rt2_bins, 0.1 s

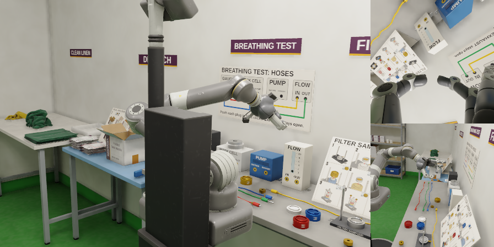R 548 115 345, 84 -12 -53, 41 78 47, 21, tips 0 -23 158, 30 122 160, 0 21 160, -30 122 160. Base. Camera -683 -779 616, 61 77 -19, 78 -62 1

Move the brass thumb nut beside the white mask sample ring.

0 128 127 116 119 139 137 219 128 128 128 128 128 128 128 128 128 128 128 128 128 128 128
